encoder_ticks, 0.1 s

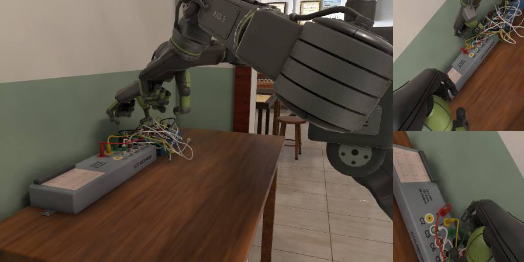R joints 96 -1 -96 70 64 -60 40, 576 128 133, 15 -12 -98, 80 60 5, 34, tips 15 13 109, 15 81 110, 6 44 75, -10 41 66, -21 39 60. L joints 98 93 -74 136 89 -75 30, 350 312 210, 0 0 -100, -97 26 0, 13, tips 18 -27 106, 18 -66 108, 6 -43 74, -10 -40 66, -21 -39 59. Torso joints 331. Base. Camera 33 881 333, 40 -89 -23, -91 -41 1
3140,2038,956,2848,2777,1365,2506,34,15,13,109,15,81,110,6,44,75,-10,41,66,-21,39,60,3165,3101,1208,3592,3063,1194,2393,13,18,-27,106,18,-66,108,6,-43,74,-10,-40,66,-21,-39,59,331,0,0,2048

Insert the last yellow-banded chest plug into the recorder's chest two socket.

3154,2035,970,2855,2789,1345,2505,34,15,13,109,16,81,110,6,44,74,-10,41,66,-21,39,59,3165,3101,1208,3592,3062,1194,2393,13,18,-27,106,18,-66,108,6,-44,74,-10,-40,65,-21,-39,59,331,0,0,2048
